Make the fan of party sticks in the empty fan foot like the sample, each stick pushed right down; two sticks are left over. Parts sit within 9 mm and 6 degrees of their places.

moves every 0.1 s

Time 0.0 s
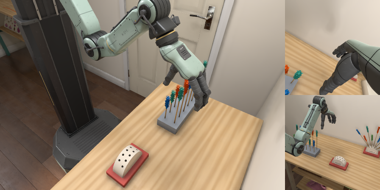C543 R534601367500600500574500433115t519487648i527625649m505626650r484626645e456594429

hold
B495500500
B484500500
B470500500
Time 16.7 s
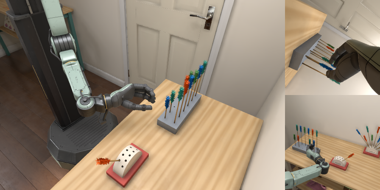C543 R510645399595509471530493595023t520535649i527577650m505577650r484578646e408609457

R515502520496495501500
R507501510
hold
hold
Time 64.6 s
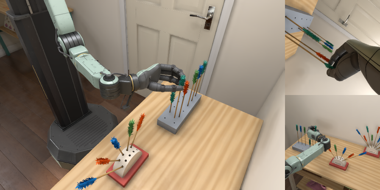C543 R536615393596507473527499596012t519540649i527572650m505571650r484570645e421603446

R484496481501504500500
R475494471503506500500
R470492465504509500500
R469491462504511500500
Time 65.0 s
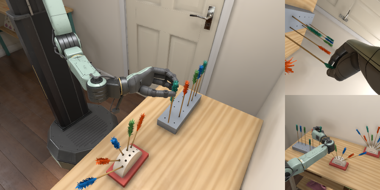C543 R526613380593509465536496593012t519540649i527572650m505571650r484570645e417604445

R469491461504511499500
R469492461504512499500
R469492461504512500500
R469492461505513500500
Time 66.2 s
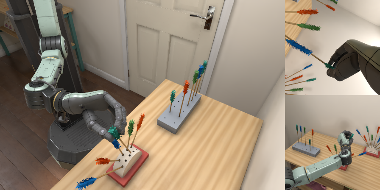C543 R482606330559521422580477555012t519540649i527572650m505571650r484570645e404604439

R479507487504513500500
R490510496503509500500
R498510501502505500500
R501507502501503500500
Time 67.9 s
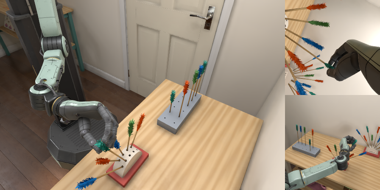C543 R474614326544524413589474538012t519540649i527572650m505571650r484570645e403606445

hold
R501503501
R502507503
R502510503
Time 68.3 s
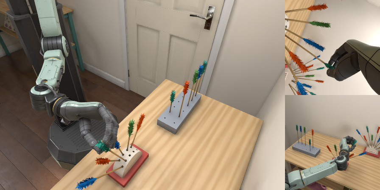C543 R475616326544524413589474538012t519540649i527572650m505571650r484570645e403606446

R501510501501500499500
R499509499502500498500
R498507498503500498500
hold
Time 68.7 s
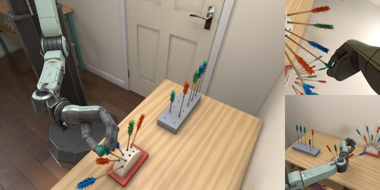C543 R475620326544525414588471537012t519540649i527572650m505571650r484570645e403606446

hold
R500500501
hold
Rt500502500i500499500
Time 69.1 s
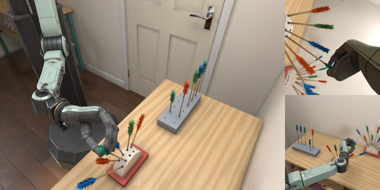C543 R475620326544526414588471537012t519540649i527572650m505571650r484570645e403606446

Rt500501500
Rt500499500i500501500m500501500
Rr500501500
Rt500499500i500501500r500502500
Rt500499500i500501500m500502500r500502500
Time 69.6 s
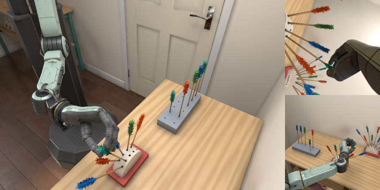C543 R475620326544526414588471537015t519539649i527573650m505572650r484571645e403606446

Rt500497500i500503500m500503500r500503500
Rt500496500i500504500m500505500r500506500
Rt500497500i500503500
hold
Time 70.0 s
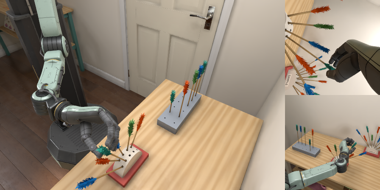C543 R475620326544526414588471537022t519535649i527577650m505577650r484577645e403606446

hold
R496498507r499501500
R492495517
R494493528499499500500
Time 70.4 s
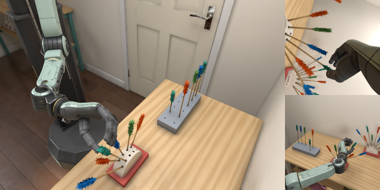C543 R472619331545526414588471537023t519535649i527577650m505577650r484578645e402608449

R500492536498498500500
R512495539496497502500
R524498540495496503500
R532500539495495502500
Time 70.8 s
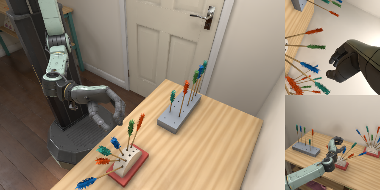C543 R477617346547523415587475542023t519535649i527577650m505577650r483578645e400611463

R534502538495494502500
R534503538495495503500
R534504538495495503500
R534504538495494502500
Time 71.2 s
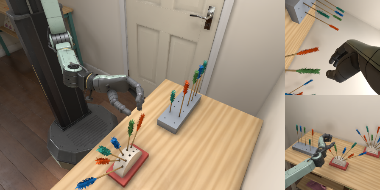C543 R493618364553518417585482550023t519535649i527577650m505577650r483578645e399613472

R534505538495494503500
R534505537495495503500
R534506537495495502500
R534506538496495502500
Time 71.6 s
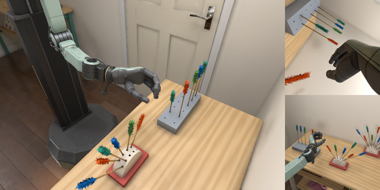C543 R510620383558514420581491558023t519535649i527577650m505577650r483578645e399613477

R533507538496496502500
R533508538497496502500
R533508538497496502500
R532507537498497501500
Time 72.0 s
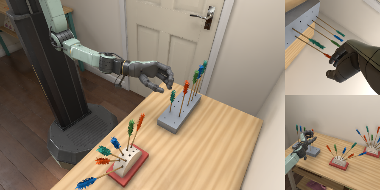C543 R525623400562512422579496562023t519535649i527577650m505577650r483578645e398613479

R531506535498497501500
R525505528
R517504519
R509502510
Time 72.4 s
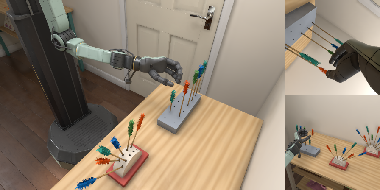C543 R534625411563511423578498563023t519535649i527577650m505577650r483578645e401613479

hold
hold
hold
hold
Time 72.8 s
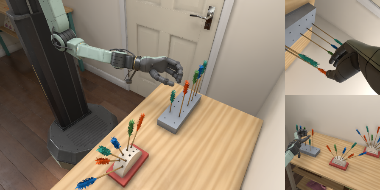C543 R534626411563511423577498563023t519535649i527577650m505577650r483578645e401613478

R507501493
R513502485
R515502481
R515503481
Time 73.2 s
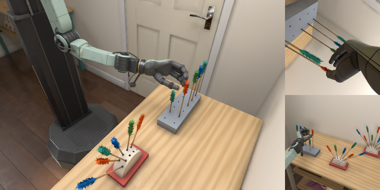C543 R540626405563511423577498563023t519535649i527577650m505577650r483578645e406612475

R513503484
R509502488
R504500494
R501500498
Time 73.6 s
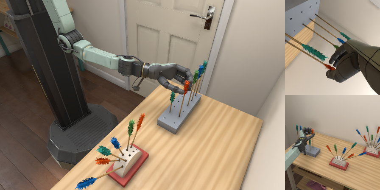C543 R543627401563511423577498563023t519535649i527577650m505577650r483578645e412611471

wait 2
Rt500503500i500499500m500498500r500498500
Rt500506500i500496500m500494500r500495500
hold
Rt500505500i500496500m500494500r500495500
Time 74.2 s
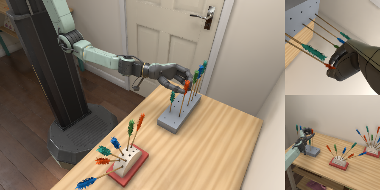C543 R543627401563511423577498563015t519540649i527574650m505573650r483574645e412611471

Rt500505500i500495500m500494500r500495500
Rt500500499m500499499r500495500
Rt500500499i500495500r501500500
Rt501506499i500500499m500497499r500499500
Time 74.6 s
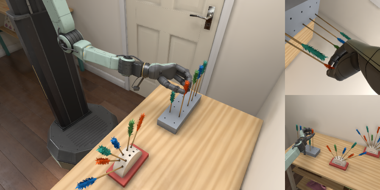C543 R543627401563511423577498563013t519538649i527570650m505571650r484570646e412611471

R500499501
R499497503498500500500i500501500
R499494506496500499500
R499487505i500499500r501498499
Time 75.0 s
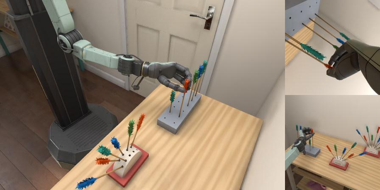C543 R543626402563508423577499563012t519540650i527571650m505570651r483571646e411612472

R499479502499500500500
R500476500
R500480500
R500488500
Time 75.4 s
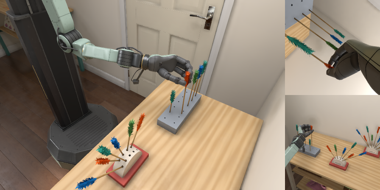C543 R543616402563508423577500564011t520540650i527572650m505570651r484569645e411612472

Rt499505499
hold
hold
R493498492
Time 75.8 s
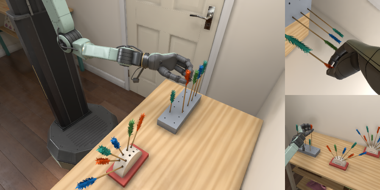C543 R543615402563508423577500564011t520540650i527572650m505570651r484569645e411612472

R484496483
R476495474500501500500
R471494468500502500500
R468493465499503501500
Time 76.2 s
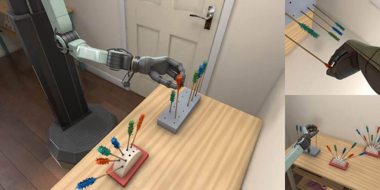C543 R532613390562508422578500562011t520540650i527572650m505570651r484569645e408612471

R468493465499504501500
R468493464499504501500
R468493464499505501500
R468492464499506501500
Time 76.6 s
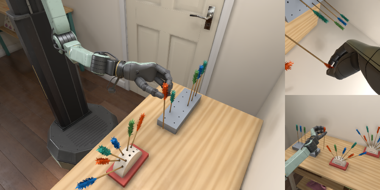C543 R517610374557508418582502557011t520540650i527572650m505570651r484569645e406612469

R468492465499506502500
R468493466499506502500
R467493466499507502500
R466491466499507502500
